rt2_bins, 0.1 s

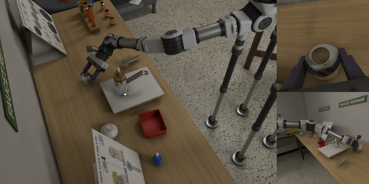R 947 -301 39, 78 24 -57, 29 -96 -1, 57. Base. Camera 1055 677 1068, -23 -59 -78, -91 41 -4

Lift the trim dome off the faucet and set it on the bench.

0 128 128 123 128 128 128 145 128 128 128
